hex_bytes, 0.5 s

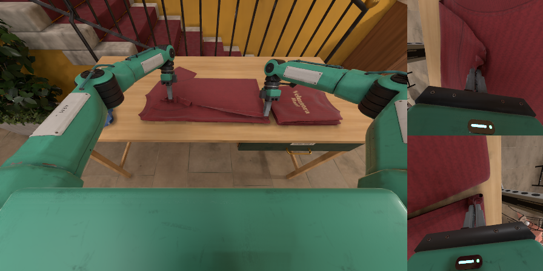R 319 528 469, -1 84 -54, 0 -54 -84, 4. L -185 524 589, 0 89 -45, 1 45 89, 3. Base. Head 0 57. Camera 1384, 0 84 54, 100 0 0

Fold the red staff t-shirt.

80682D817800800800F9A7FE7A681E800800800FB2800800800800800
